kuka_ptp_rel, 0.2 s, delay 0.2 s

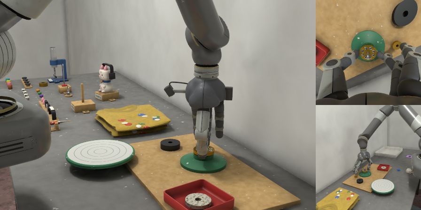R joints 37 40 37 111 -47 48 -32, 566 -64 66, 0 0 -100, 77 64 0, 49, tips 0 -38 176, 30 95 176, 0 34 178, -30 97 176. Torso joints 754. Camera -114 -771 453, 58 77 -28, 80 -60 -1

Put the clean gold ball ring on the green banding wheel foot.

PTP_REL {A1 0.86, A2 -1.80, A3 1.15, A4 -0.24, A5 1.19, A6 2.11, A7 -1.96}
GRIP(70.9)
SET_thumb({thumb_x 0.0, thumb_y -8.5, thumb_z -0.1})
SET_index({index_x 0.0, index_y 16.2, index_z -9.1})
SET_middle({middle_x 0.0, middle_y 11.0, middle_z -0.2})
SET_ring({ring_x 0.0, ring_y 14.8, ring_z -8.9})
